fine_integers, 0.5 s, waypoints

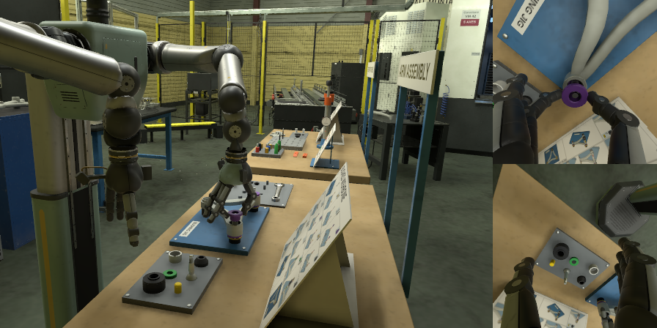R 374 -371 149, -1 0 -100, -71 71 1, 126, tips 0 -75 145, 23 74 147, 0 74 147, -23 74 147. L 531 -81 99, 0 1 -100, 71 70 1, 36, tips 0 27 145, 23 -79 145, 0 -26 146, -23 -84 143. Base. Camera 857 -1073 499, -28 93 -24, 96 29 3
37414,-37130,14851,11993,-28977,-95,12610,0,-7533,14508,2303,7368,14672,0,7367,14672,-2303,7366,14673,53060,-8056,9916,-12164,-28965,-105,3559,0,2743,14461,2303,-7876,14492,0,-2587,14621,-2303,-8404,14310,0,0,0

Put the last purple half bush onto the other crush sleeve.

37417,-37136,14846,11991,-28980,-76,12610,0,-7528,14510,2303,7360,14675,0,7360,14675,-2303,7360,14675,53067,-8111,8849,-12168,-28967,-104,2060,0,1809,14254,2303,-7847,14507,0,-1186,14224,-2303,-8853,14000,-6,17,3
